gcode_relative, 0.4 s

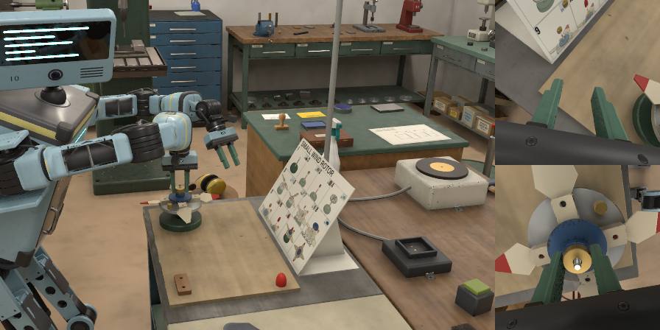R 433 99 137, 0 0 -100, -98 -19 0, 31. L 598 247 166, 41 -48 -77, -76 -64 0, 35. Base. Camera 610 -1607 933, 2 92 -38, 100 -1 3

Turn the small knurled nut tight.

T1 G91 G1 X0.0 Y0.0 Z0.0 A0.0 B0.0 C-0.4 S41.3
